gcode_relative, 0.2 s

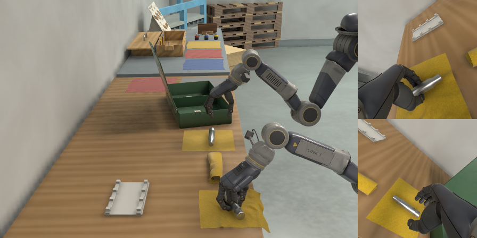R 575 -116 952, -1 0 -100, 100 0 -1, 50, tips 15 14 124, 21 79 126, 4 79 125, -12 80 122, -28 81 109. L 552 344 856, 0 0 -100, -94 -34 0, 20, tips 15 -29 124, 23 -64 126, 6 -65 125, -10 -40 61, -21 -40 55. Base. Camera 621 1350 1542, 7 -92 -38, -100 -6 -4

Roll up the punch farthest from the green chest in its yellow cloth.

T1 G91 G1 X0.0 Y0.0 Z0.0 A0.0 B0.0 C0.0 S50.0
T2 G91 G1 X-0.3 Y-0.4 Z0.4 A0.0 B0.0 C0.0 S5.1
T2 M100 (index) -0.4 1.2 -0.8
T2 M100 (middle) 0.6 1.4 -1.0
T2 M100 (ring) 0.1 0.1 -1.7
T2 M100 (little) -0.2 0.2 -1.0
